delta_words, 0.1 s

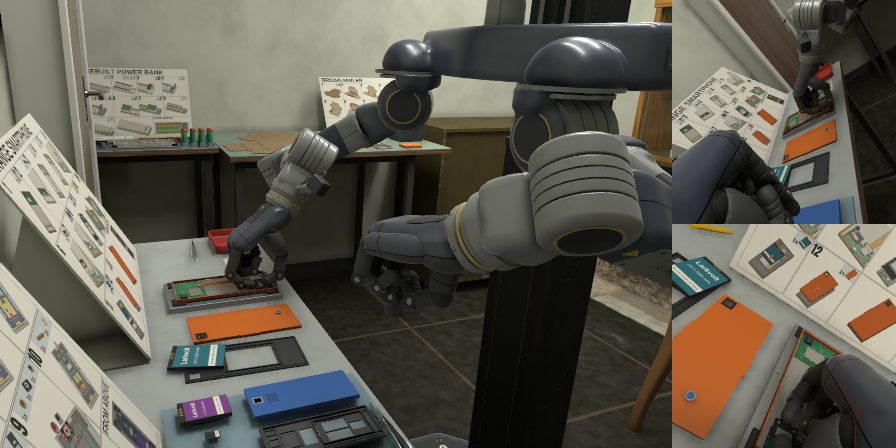R -114 370 811, 9 99 -11, -93 5 -37, 3, tips 17 33 106, 18 59 108, 7 43 73, -10 40 65, -21 39 59. L 65 245 503, -23 94 25, 63 34 -70, 0, tips 21 -44 80, 18 -47 124, 6 -44 75, -10 -40 66, -22 -39 60. Base. Camera 380, 1 30 95, 100 -3 0

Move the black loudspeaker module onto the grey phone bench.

R up 1 close 3t501504498i501496498m500500497r500500497l501500498 L right 0t500500500i500499501m500500500r500501500l500501500 B500500500
